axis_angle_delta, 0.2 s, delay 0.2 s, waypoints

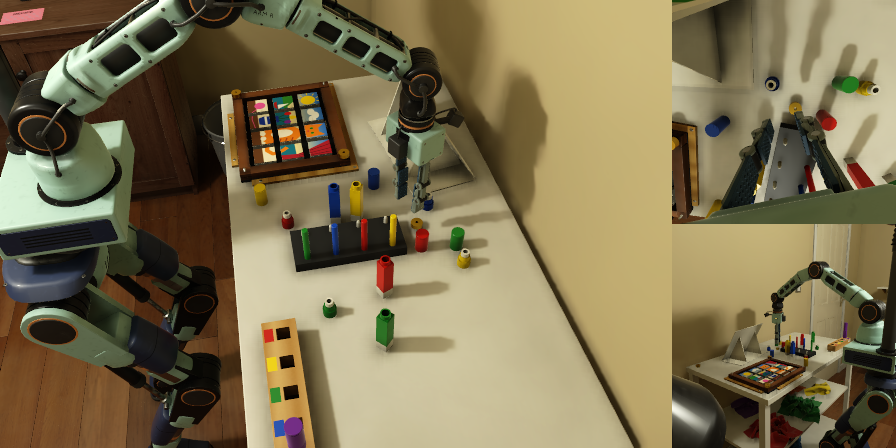R 641 -60 875, -1 1 -100, 46 -89 -1, 37. Base. Camera 385 -901 1730, 8 68 -73, 99 -17 -4

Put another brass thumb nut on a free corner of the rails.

position: 1.3 -1.8 -1.6; rotation: -0.11 -0.10 0.99 3.4
base: 0.0 0.0 0.0
